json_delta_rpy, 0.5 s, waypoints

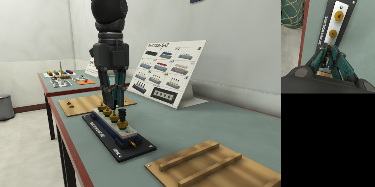R 648 -235 885, -1 1 -100, 100 -9 -1, 16. Camera 422 -679 1019, 57 79 -24, 81 -59 -2

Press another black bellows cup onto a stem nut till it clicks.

{"arm": {"position": {"x": 0.4, "y": 0.0, "z": -8.1}, "rotation": {"roll": -0.1, "pitch": 0.0, "yaw": 0.0}, "grip": 0.00}}
